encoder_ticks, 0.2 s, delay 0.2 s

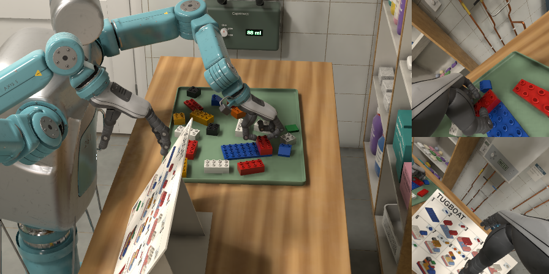R joints 52 124 5 113 123 -81 22, 370 -392 320, 0 0 -100, 100 0 0, 96, tips 15 -12 123, 21 106 124, 4 106 125. L joints 115 23 -102 99 60 -80 92, 608 79 34, 1 0 -100, -98 -18 -1, 15, tips 17 -26 106, 17 -67 108, 6 -44 68. Torso joints 170. Base. Camera 620 -1457 1036, -9 84 -54, 100 10 -1
2636,3457,2104,3339,3447,1131,2301,96,15,-12,123,21,106,124,4,106,125,3355,2309,889,3172,2728,1142,3090,15,17,-26,106,17,-67,108,6,-44,68,170,0,0,2048

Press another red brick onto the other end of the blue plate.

2636,3455,2102,3341,3445,1132,2302,96,15,-12,123,21,106,124,4,106,125,3394,2352,899,3381,2740,1093,3166,15,17,-26,106,17,-67,108,6,-44,74,171,0,0,2048
